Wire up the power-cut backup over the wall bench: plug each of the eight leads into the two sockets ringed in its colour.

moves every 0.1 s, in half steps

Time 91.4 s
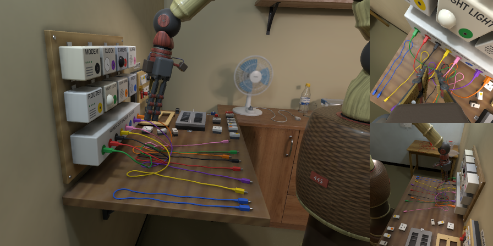C518 R475554437484598489443499582018e572425439

R569498472498414499500
R570500467498414499500
R571504466501414498500
R570508463500414500500
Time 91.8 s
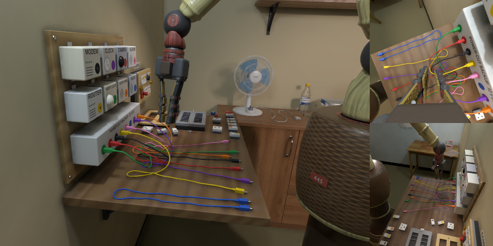C518 R488555431493598482406499534018e576422439

R570512460498414499500
R570514457498414499500
R572518454501416498500
R572520451500416500500
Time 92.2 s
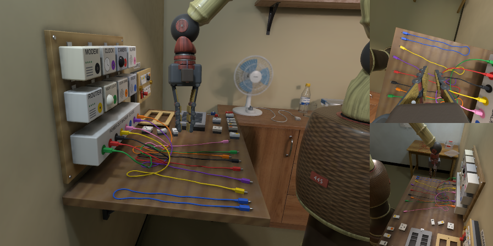C518 R502559422504598482403500474018e578421435

R574524448498418499500
R574528445498418499500
R574532441500420500500
R574538438500422500500
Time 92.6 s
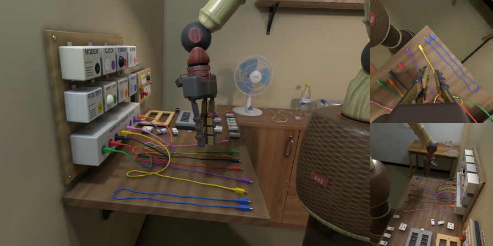C518 R517565410514598487434500425018e580421427

R574544435500426500500
R574552435498432499500
R570556437498442499500
R560558450498458499500
